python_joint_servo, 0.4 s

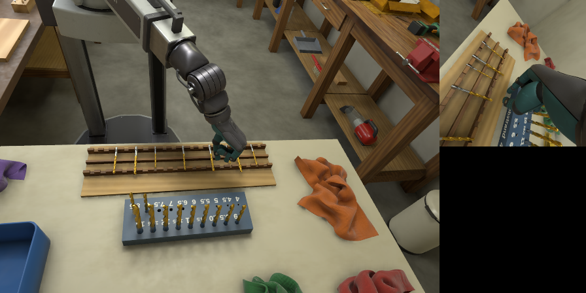R joints -30 79 54 11 -50 -52, 564 323 890, 19 -24 -95, 32 93 -17, 0, tips 20 35 123, 21 60 122, 6 29 74, -9 26 81, -17 28 71. Torso joints 705. Base. Camera 988 141 1468, -61 24 -75, 19 97 15
arm.servo_j([-0.522, 1.380, 0.054, 0.198, -0.878, -0.916])
arm.gripper.move(0.000)
arm.move_thumb(0.020, 0.035, 0.123)
arm.move_index(0.021, 0.060, 0.122)
arm.move_middle(0.006, 0.029, 0.074)
arm.move_ring(-0.009, 0.026, 0.081)
arm.move_little(-0.017, 0.028, 0.071)
torso.move(0.705)
base.move(0.000, 0.000, 0.000)

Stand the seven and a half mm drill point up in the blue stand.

arm.servo_j([-0.513, 1.363, 0.100, 0.502, -1.075, -1.058])
arm.move_ring(-0.009, 0.026, 0.080)
arm.move_little(-0.016, 0.028, 0.071)
